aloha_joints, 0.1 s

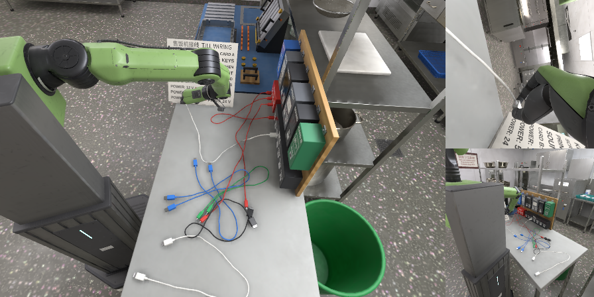R joints -52 82 73 68 -5, 305 -469 892, 66 24 -71, -10 97 23, 4, tips 15 34 124, 15 61 126, 7 45 62, -10 43 56. Torso joints 745. Base. Camera -542 -356 1628, 57 -21 -79, -32 -95 2
[-0.914, 1.429, 1.269, 1.194, -0.090, 0.04, 0.015, 0.034, 0.124, 0.015, 0.061, 0.126, 0.007, 0.045, 0.062, -0.010, 0.043, 0.056, 0.745, 0.000, 0.000, 0.000]

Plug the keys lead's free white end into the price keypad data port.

[-0.912, 1.432, 1.265, 1.204, -0.087, 0.00, 0.016, 0.046, 0.120, 0.017, 0.049, 0.122, 0.007, 0.045, 0.062, -0.010, 0.043, 0.056, 0.772, 0.000, 0.000, 0.000]
